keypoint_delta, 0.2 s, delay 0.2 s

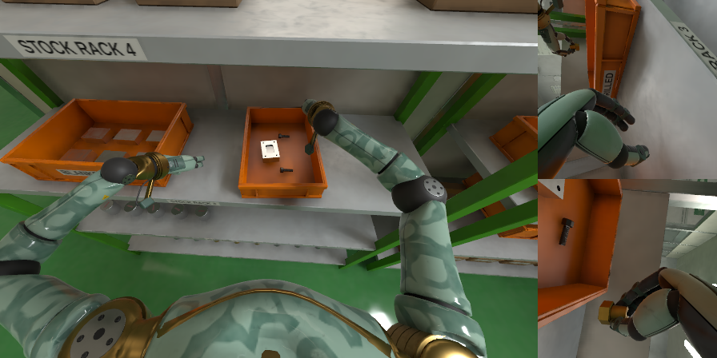R 155 348 485, 55 63 54, -57 -19 80, 9, tips 12 27 104, 18 49 106, 4 47 105. L -239 425 342, -24 78 58, -93 0 -38, 32, tips 13 -17 104, 18 -61 105, 3 -61 105. Camera 872, 0 82 57, 100 0 0

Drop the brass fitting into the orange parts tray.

R438499487521497463541501454t502513496i499489496m500498499 L500500500495500498504500501t500500500i500500500m500500500
